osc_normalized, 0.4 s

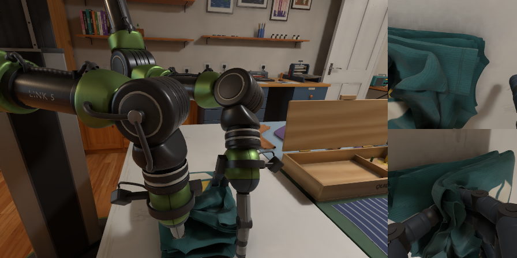R 517 131 74, -38 42 -83, -71 44 54, 3, tips 0 -10 143, 12 10 146, -12 10 146. L 586 204 66, -10 -3 -99, 81 -59 -7, 126, tips 0 75 145, 12 -74 147, -12 -74 146. Base. Camera 740 -55 362, -65 66 -37, 70 71 3

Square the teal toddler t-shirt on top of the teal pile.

[0.011, -0.009, 0.013, -0.023, -0.036, 0.000, 0.97, 0.000, -0.069, 0.025, 0.000, 0.062, 0.022, 0.000, 0.061, 0.020, -0.002, -0.004, -0.024, 0.000, 0.000, 0.000, -1.00, 0.000, 0.000, 0.000, 0.000, 0.000, 0.000, 0.000, 0.000, 0.000, 0.000, 0.000, 0.000]
